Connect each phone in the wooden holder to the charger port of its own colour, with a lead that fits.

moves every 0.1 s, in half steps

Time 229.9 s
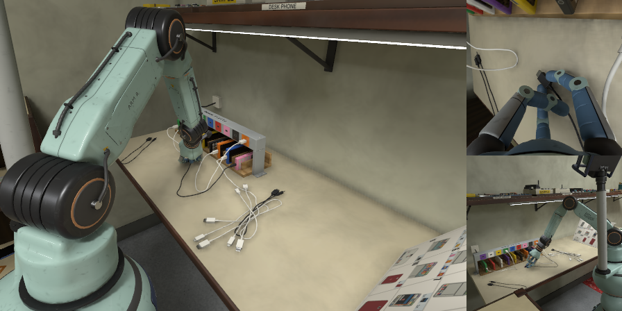C528 R454631491481578559524562425022t500529603i514503647m486503647e458509408

Ri497505502m503505502
hold
Ri498505501m502505501
Rm501505502
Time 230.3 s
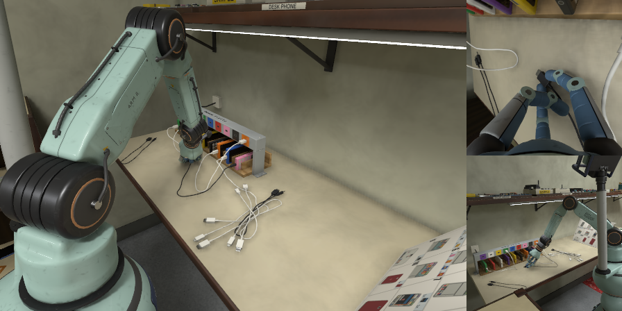C528 R454631491481578559524562426022t500529603i514502649m486502648e458509408

Ri500506502m500505502
Rm499506502
Ri501505502m498506502
Ri502505502m497506502
R497506503i503505503m496506503
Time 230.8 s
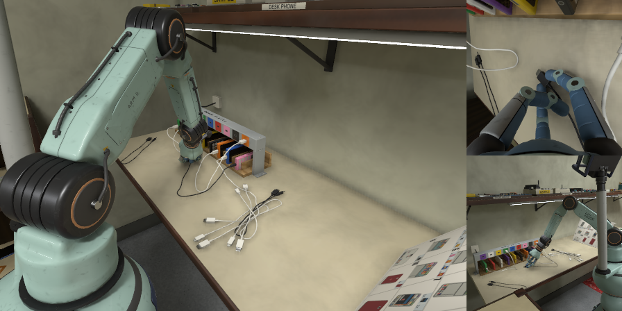C528 R454631491481578559524562426023t500529603i514502649m485502649e458509408

R499480501501502499500
R500446500501506499500
R506408494500520497500i499501501m501501501
R510388487496534496500
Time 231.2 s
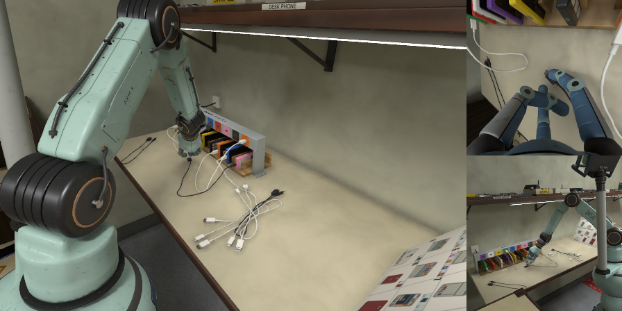C528 R455623491484578561522563425028t500529603i517507652m482508652e456501402

R513406487494536497500
R507458496497522500500
hold
hold
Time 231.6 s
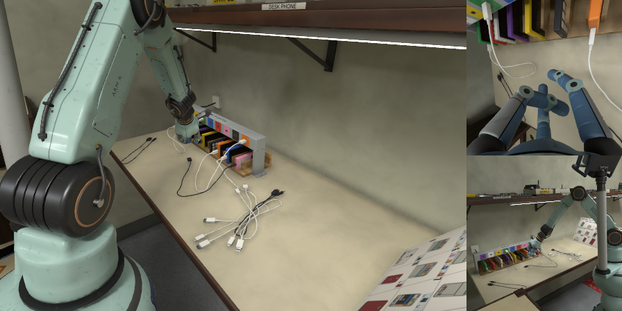C528 R457608489497579561507561421026t500529603i516506652m484507652e452493395

hold
R507476496500514500500
R514454489499528499500
R517450486499534499500
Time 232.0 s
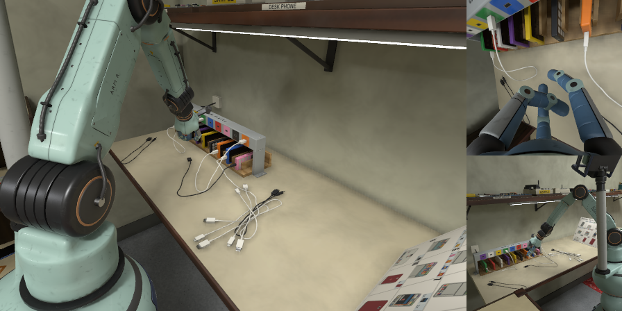C528 R459603488504580560499561420026t500529603i516506652m484507652e450490391

R521460487501536499500
R524468490503538497500
R527472493504542496500
R535478495507550496500
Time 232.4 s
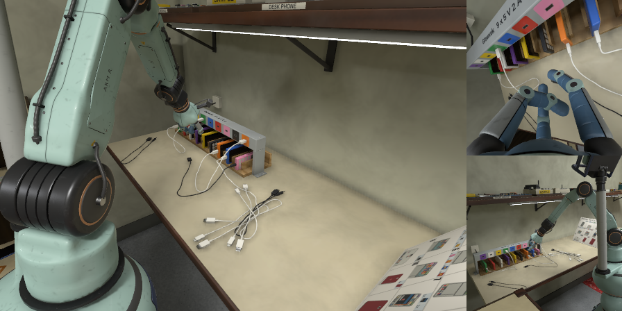C528 R464595486522578558478562425026t500529603i516506652m484507652e447486387

R545488499510558496500
R550506509513558496500
R550520515514554494500
R543526519513542493500
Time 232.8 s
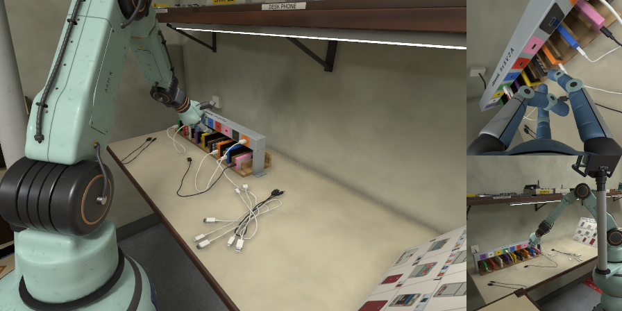C528 R474595487545573552455568443026t500529603i516506652m484507652e445490393

R536526521511530494500
R530522521507518496500
R526516519503510497500
R516510513
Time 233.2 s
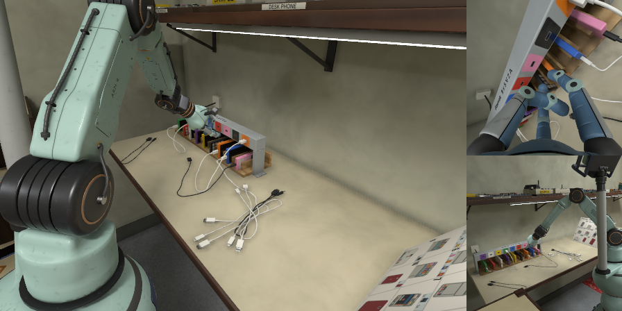C528 R483600491558568546447574458026t500529603i516506652m484507652e446496400

hold
hold
R497500497
R481500485496492501500
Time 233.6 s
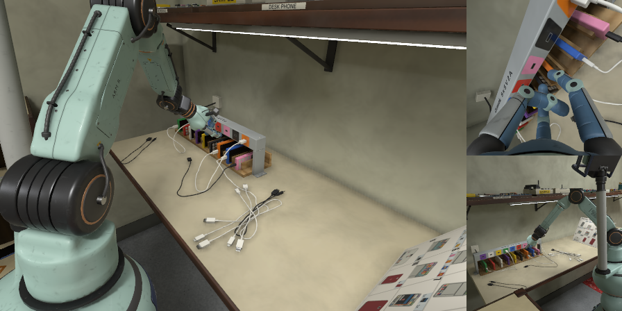C528 R483600492558567546447574458026t500529603i516506652m484507652e446497401

R464500474490480504500
R452504469483466506500
R450510474479456507500
R453518482479448510500
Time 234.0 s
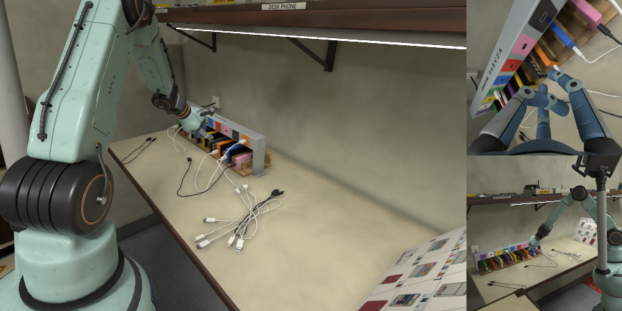C528 R475601487547573549455568442026t500529603i515506652m484507652e445492395

R459524491482444510500
R463528498487444507500
R465532502493444507500
R470536505497444509500
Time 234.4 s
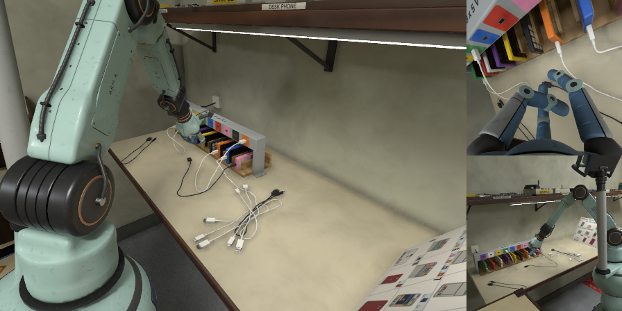C528 R464608485518582554483557420026t500529603i515506652m484507652e449491394

R475542509500444508500
R482544510504446507500
R485544510509452506500
R492538509510462504500
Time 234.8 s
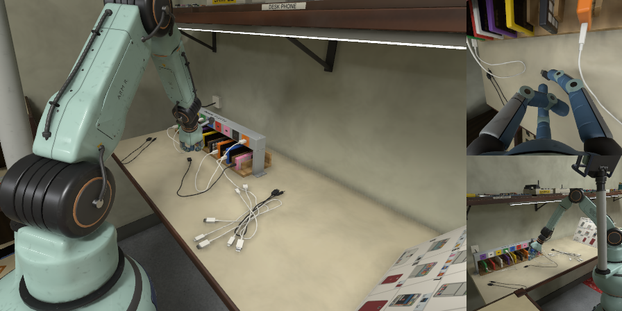C528 R459616487495582557509557419026t500529603i515506652m484507652e455497398

R496532504509472503500
R500526503507484501500
R501524501504492501500
R500516500501496501500
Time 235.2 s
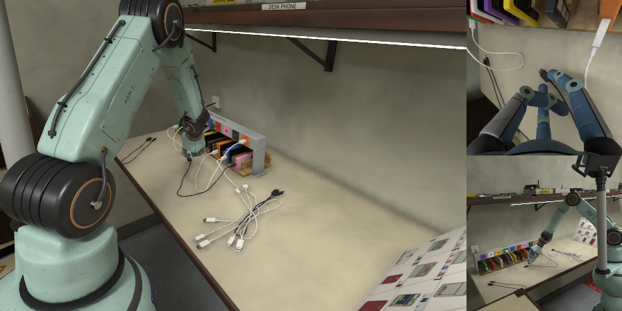C528 R458623488482578559523562425026t500529603i515506652m484507652e459503402

R500506500500498500500
R500500500
hold
hold
Ri510509499m492508499
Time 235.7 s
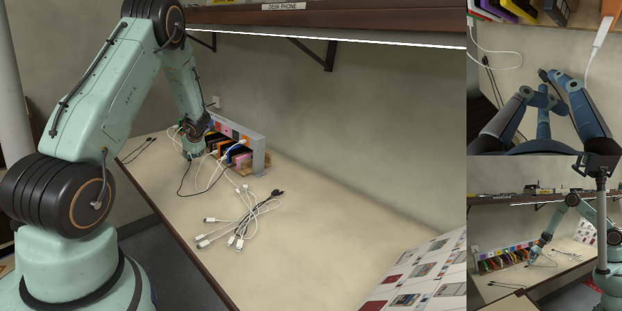C528 R458624488482578559524562425026t500529603i515506652m484507652e459503403

hold
Ri507506498m494505498
Ri499500496m501500496
hold
hold
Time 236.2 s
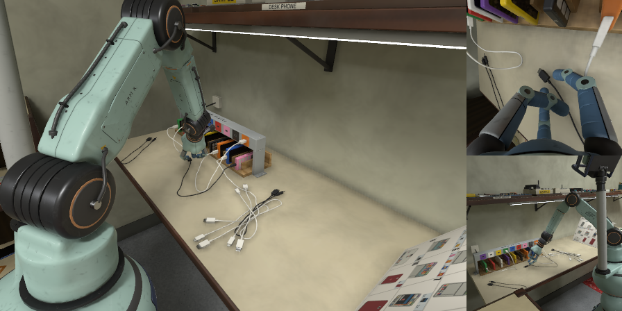C528 R458624488482578559524562425034t500529603i520512647m480512647e459503403

hold
hold
hold
R492506509500498500500
R483512514
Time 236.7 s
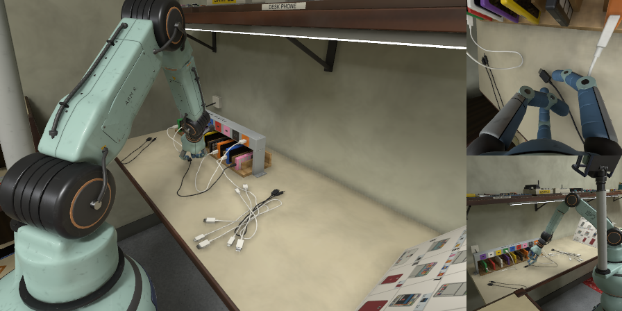C528 R457624489481578559524562425034t500529603i520512647m480512647e459504403

R480516520500498500500
R483516517497498500500
R490516510
R496520504500498500500
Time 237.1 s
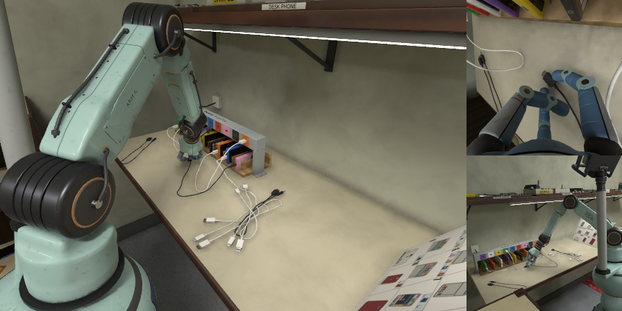C528 R454628492481579558525561425034t500529603i520512647m480512647e458507406

R499518501
R500512500
R500508500
R500508500i499501500
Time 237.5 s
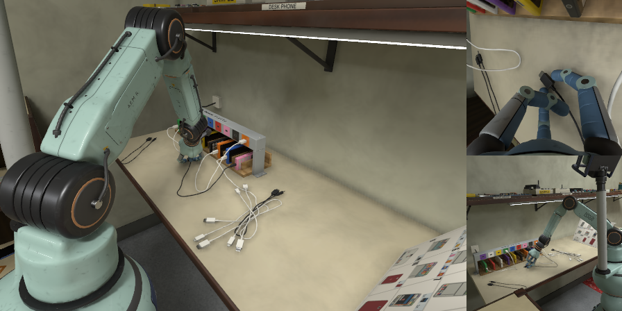C528 R454630492480579558525562425033t500529603i520510646m481510646e458509408

Ri499502500m499502500
Ri499504500m499504500
Ri499506501m499505501
R500506500i500508501m499507502
Ri491500502m509499502
Ri486497501m514496501
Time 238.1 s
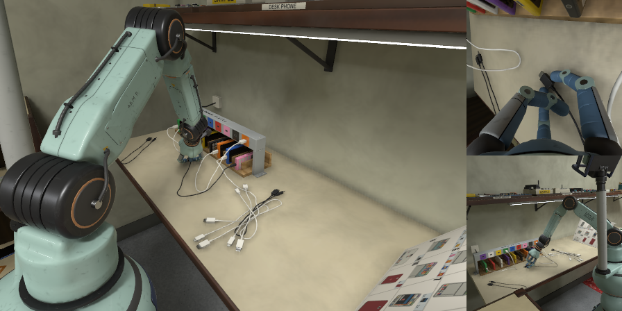C528 R454630492480579558525562426031t500529603i518510646m481510647e458509408

Ri488498501m512498501
Ri495502501m505502501
Ri496505501m505505500
hold
hold
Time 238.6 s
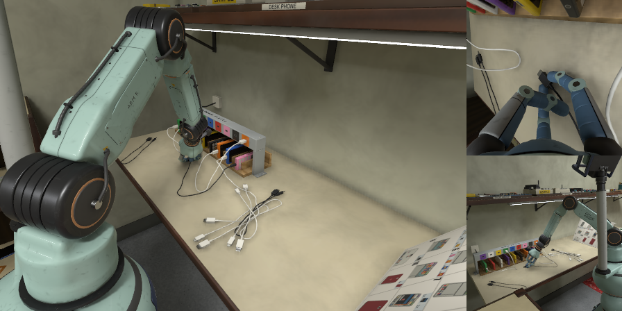C528 R454630492480579558525562426024t500529603i514507649m485507649e458509408

Ri497505500m504505500
hold
Ri498506501
hold
Ri499505501m503505501
Rm502505501
Ri500505501
R499508501m501506501
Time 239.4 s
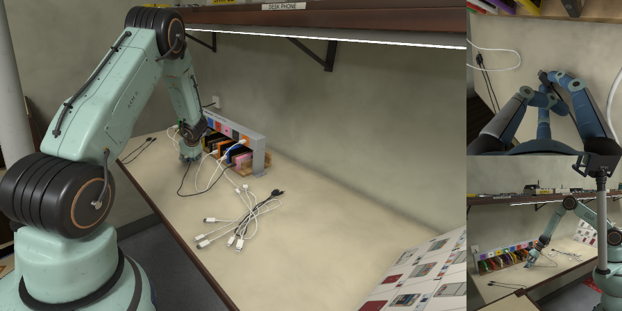C528 R454630492480579558525562426025t500529603i514507650m485507650e458509408

R499506501
Ri501505501m500506501
R499504501
Rm499505501
R500502500
Ri501504501m498504501
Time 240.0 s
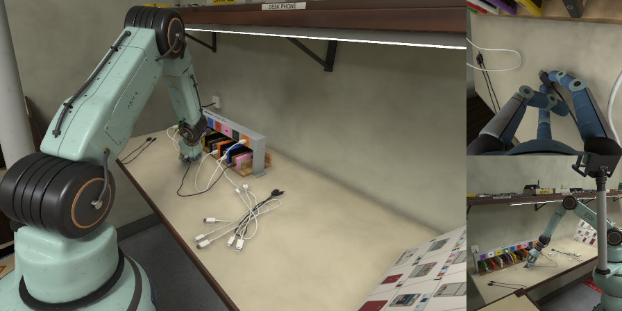C528 R454630492480579558525562426026t500529603i515508650m485508650e458508407

R500502500
Ri497502501
R500502500i494500501m501502501
Ri493500500m505500500
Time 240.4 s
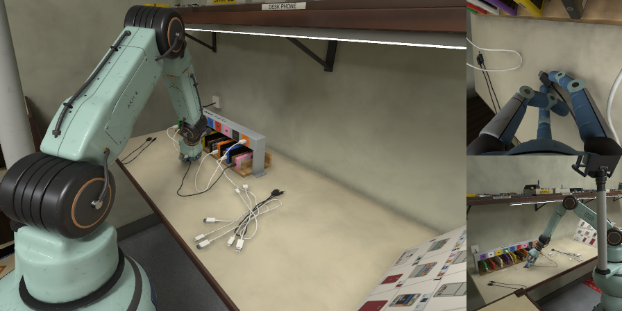C528 R454629492480579558525562425027t500529603i514509651m484510651e458508407

Rm509499500
Rm509499499
hold
hold
R500502500m507501499
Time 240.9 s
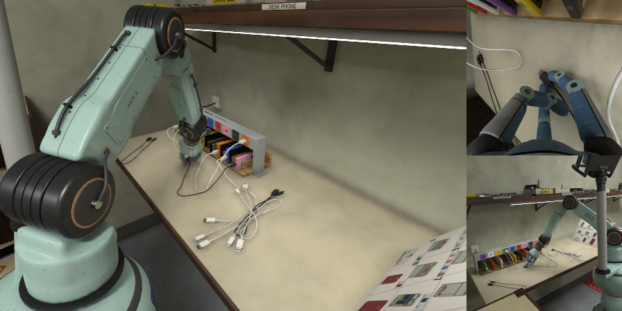C528 R454629492480579558525562425025t500529603i514508652m486508652e458508407

hold
R500500500
R500498500i493501498m506501498
hold
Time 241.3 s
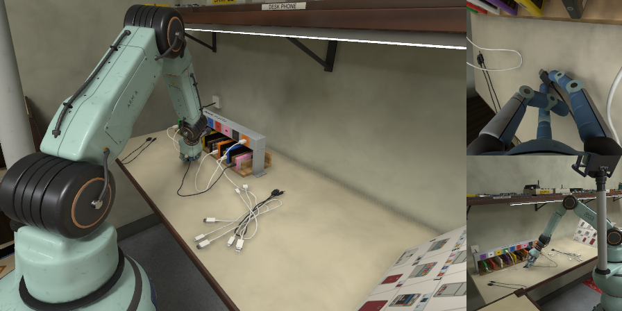C528 R454629492480579558525561425026t500529603i515509652m486509653e458508407

R500496500
R500494500
R500494500
hold
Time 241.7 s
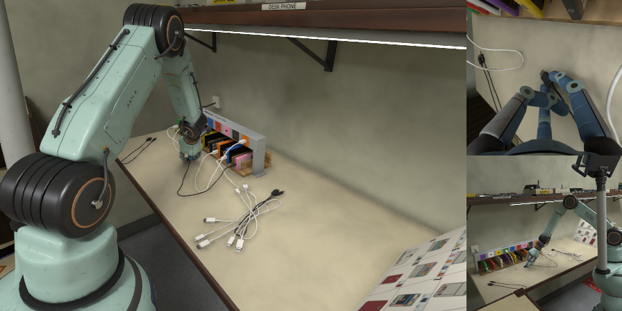C528 R454628492480579558525561425026t500529603i514510652m485510652e458507407

hold
hold
Ri492494494m508494494
Ri492493494
Ri493495495m507496495
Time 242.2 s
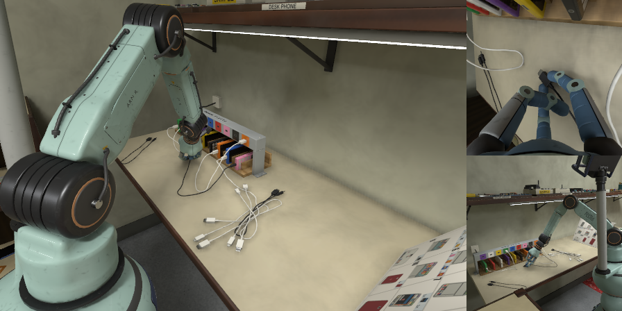C528 R454628492480579558525561425024t500529603i514507651m485507651e458507407

Ri493500497m507501497
Ri493502498
Rm507501498
hold
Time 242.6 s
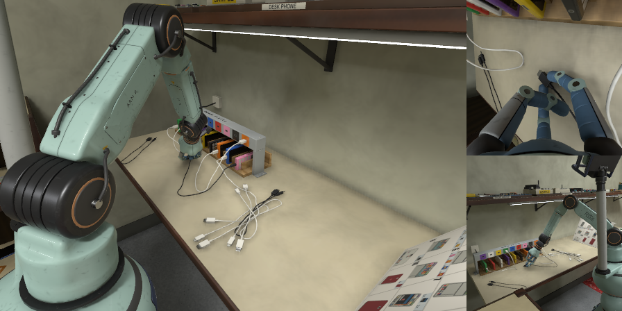C528 R454628492480579558525561425024t500529603i514506650m485507650e458507407

hold
hold
Ri493497497m507498497
Ri485493490m517492490
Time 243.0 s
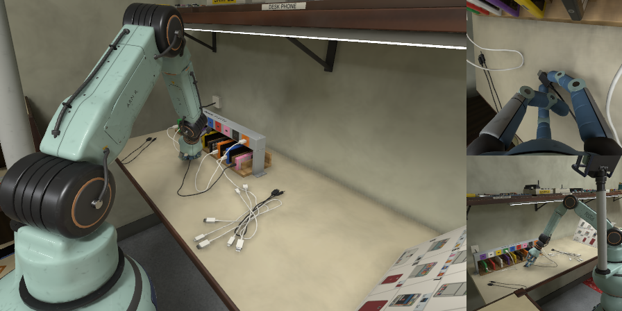C528 R454628492480579558525561425024t500529603i514506650m485507650e458507407

hold
Ri485496492m516495491
Ri486500494m516499493
Rm515500493
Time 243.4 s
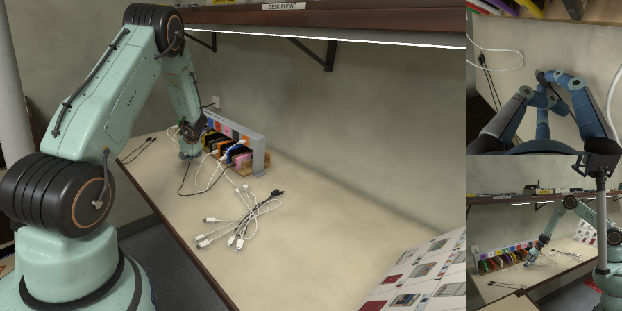C528 R454628492480579558525561425022t500529603i514502647m486502647e458507407

hold
hold
hold
R500472500501502499500
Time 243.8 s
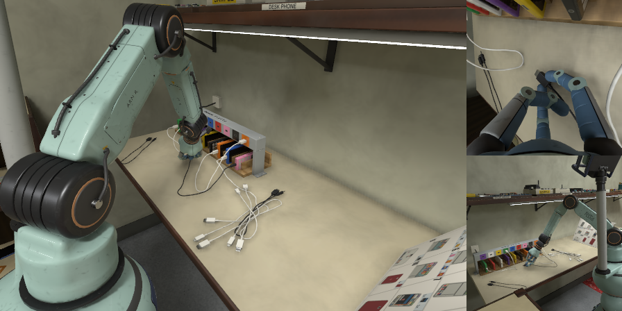C528 R454628492480579558525561425022t500529603i514503647m486503647e458507407

R501442499501508499500
R504416493501522499500
R511400489500538497500
R520400486499550499500
